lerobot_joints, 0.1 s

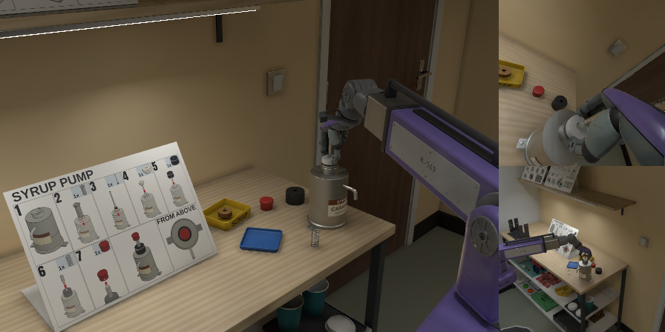R joints 34 95 80 1 -58 -2, 616 -357 193, 0 0 -100, 84 -54 0, 32, tips 15 21 122, 24 69 123, 6 68 122, -8 29 64, -17 31 56. Torso joints 707. Base. Camera -47 709 697, 61 -69 -39, -75 -66 -1
{"j1.pos": 33.9, "j2.pos": 94.8, "j3.pos": 79.9, "j4.pos": 1.2, "j5.pos": -57.9, "j6.pos": -1.6, "grip.pos": 34, "thumb_x.pos": 15.0, "thumb_y.pos": 21.4, "thumb_z.pos": 121.9, "index_x.pos": 24.0, "index_y.pos": 68.9, "index_z.pos": 122.9, "middle_x.pos": 5.8, "middle_y.pos": 67.6, "middle_z.pos": 122.0, "ring_x.pos": -7.9, "ring_y.pos": 28.8, "ring_z.pos": 63.8, "little_x.pos": -17.0, "little_y.pos": 31.2, "little_z.pos": 56.2, "t1.pos": 706.7, "forward.pos": 0.0, "left.pos": 0.0, "turn_left.pos": 0.0}

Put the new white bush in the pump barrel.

{"j1.pos": 34.0, "j2.pos": 94.7, "j3.pos": 79.1, "j4.pos": 1.3, "j5.pos": -57.8, "j6.pos": -1.7, "grip.pos": 18, "thumb_x.pos": 16.0, "thumb_y.pos": 28.4, "thumb_z.pos": 120.9, "index_x.pos": 23.0, "index_y.pos": 64.9, "index_z.pos": 122.9, "middle_x.pos": 5.8, "middle_y.pos": 64.6, "middle_z.pos": 122.0, "ring_x.pos": -8.6, "ring_y.pos": 29.3, "ring_z.pos": 63.3, "little_x.pos": -16.7, "little_y.pos": 31.3, "little_z.pos": 57.4, "t1.pos": 706.7, "forward.pos": 0.0, "left.pos": 0.2, "turn_left.pos": 0.0}
